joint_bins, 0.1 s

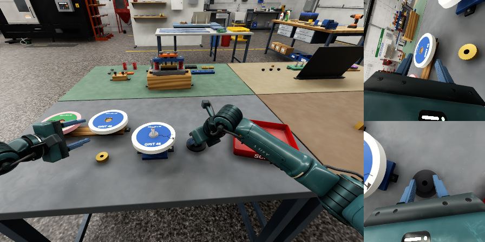R joints 50 30 -51 98 -136 75 22, 572 -95 892, 51 28 -81, 49 -87 0, 43. L joints 50 74 -64 106 -112 9 -67, 569 295 960, 83 -46 -33, -40 -7 -91, 58. Torso joints 371. Base. Head -4 36. Camera 117 -6 1315, 81 -6 -59, -7 -100 0

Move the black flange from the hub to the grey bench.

127 128 128 127 127 127 128 78 101 120 155 123 105 120 127 134 128 128 128 128 128 128
